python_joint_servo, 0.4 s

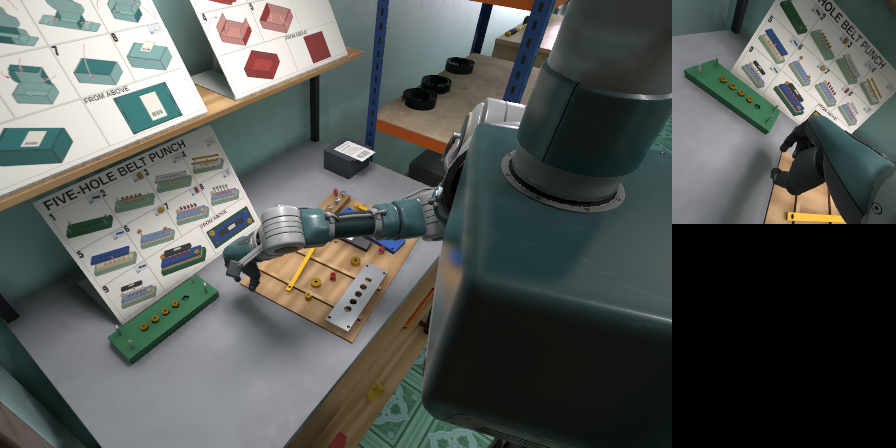R joints 4 39 -26 116 6 -76 57, 472 -211 85, 2 1 -100, 95 -32 2, 15, tips 15 25 124, 15 68 125, 6 44 74, -10 40 66, -22 39 59. Torso joints 813. Base. Camera 141 264 736, 20 -73 -66, -96 -29 3
arm.servo_j([0.076, 0.679, -0.458, 2.027, 0.110, -1.325, 0.988])
arm.gripper.move(0.015)
arm.move_thumb(0.015, 0.025, 0.124)
arm.move_index(0.015, 0.068, 0.125)
arm.move_middle(0.006, 0.044, 0.074)
arm.move_ring(-0.010, 0.040, 0.066)
arm.move_little(-0.022, 0.039, 0.059)
torso.move(0.813)
base.move(0.000, 0.000, 0.000)

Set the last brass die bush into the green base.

arm.servo_j([-0.288, 0.920, -0.320, 2.236, 0.113, -1.191, 1.113])
arm.move_little(-0.021, 0.039, 0.059)
